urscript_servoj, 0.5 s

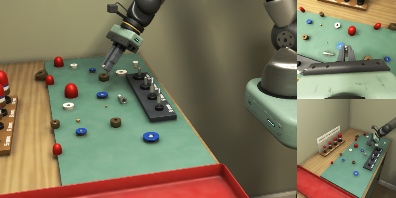R joints 49 23 24 122 71 22 67, 547 -143 952, 62 24 -75, 35 -94 0, 8. Torso joints 496. Camera 738 1160 1435, -22 -89 -41, -97 24 -1
servoj([0.8472, 0.4023, 0.4183, 2.1339, 1.2417, 0.3905, 1.1633])
rq_move(236)
set_torso([0.496])

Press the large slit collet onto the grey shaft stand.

servoj([1.2292, 0.5353, 0.5371, 2.3545, 1.5725, 0.9444, 0.3272])
rq_move(255)
